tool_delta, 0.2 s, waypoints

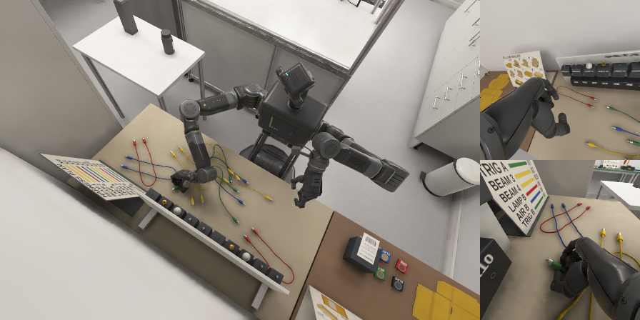R -217 1106 373, -36 85 -38, -72 0 69, 12, tips 18 28 106, 18 66 108, 6 44 74, -10 40 66, -21 39 59. L 269 780 249, -28 96 -2, -7 0 100, 19, tips 17 -23 106, 17 -70 107, 6 -44 74, -10 -40 66, -21 -39 59. Base. Camera 1105, 8 89 44, 100 -9 0

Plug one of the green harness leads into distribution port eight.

R504501505500500500501t500500500i501500500m500500500r500500500l500500500 L500500500500500501500t500500501i500499500m500500500r500500500l500500500 B500500501
